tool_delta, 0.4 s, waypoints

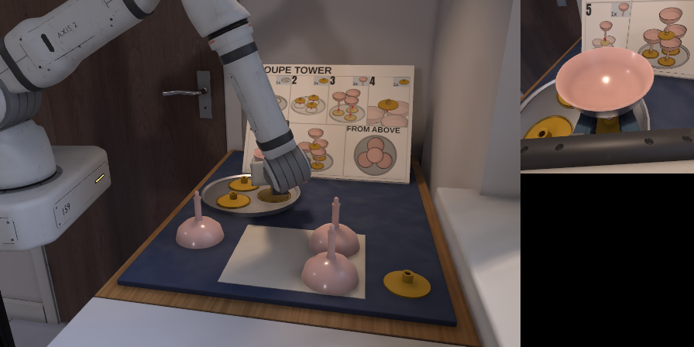R 24 356 927, -8 41 91, 100 -1 9, 24. Camera 422, -1 35 94, 100 2 0

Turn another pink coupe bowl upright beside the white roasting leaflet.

R497501495500499500506
